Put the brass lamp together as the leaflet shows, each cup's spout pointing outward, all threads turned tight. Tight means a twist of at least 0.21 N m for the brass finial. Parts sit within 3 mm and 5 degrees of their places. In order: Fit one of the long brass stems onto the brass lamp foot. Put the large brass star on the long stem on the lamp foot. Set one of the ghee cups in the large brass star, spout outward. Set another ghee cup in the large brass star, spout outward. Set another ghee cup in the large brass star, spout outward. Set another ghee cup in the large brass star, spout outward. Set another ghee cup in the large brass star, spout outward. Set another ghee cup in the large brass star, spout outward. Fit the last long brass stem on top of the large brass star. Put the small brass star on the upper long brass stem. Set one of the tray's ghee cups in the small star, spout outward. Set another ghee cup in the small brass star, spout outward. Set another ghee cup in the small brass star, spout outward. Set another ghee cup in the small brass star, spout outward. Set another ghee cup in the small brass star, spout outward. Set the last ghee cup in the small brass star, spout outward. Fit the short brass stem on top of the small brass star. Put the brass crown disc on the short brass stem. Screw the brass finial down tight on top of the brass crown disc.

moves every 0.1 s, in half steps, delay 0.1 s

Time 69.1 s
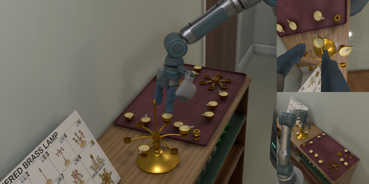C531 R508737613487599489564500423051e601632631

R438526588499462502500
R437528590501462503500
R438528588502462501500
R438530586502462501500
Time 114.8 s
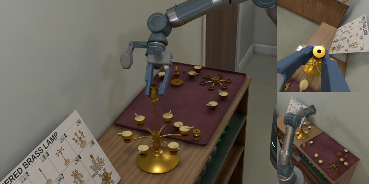C531 R495708589482571432404500526028e598634636

hold
hold
R504524501
R502556501
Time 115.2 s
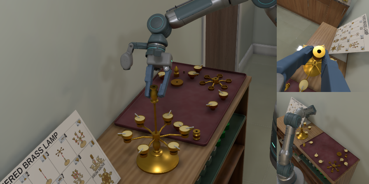C531 R495710589482571432403500526028e598634636

R502584501500500500500
R501594503
R504598501
R504592501
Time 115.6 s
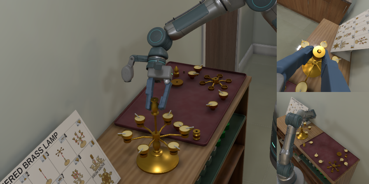C531 R495726589482571432403500526028e591639636

R504572501
R502550501
R504530501
R504518501
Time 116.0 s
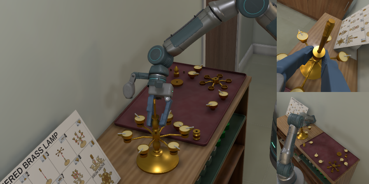C531 R495741589482571432403500526028e587643636

R503508503
hold
R502500501
hold
R502496501
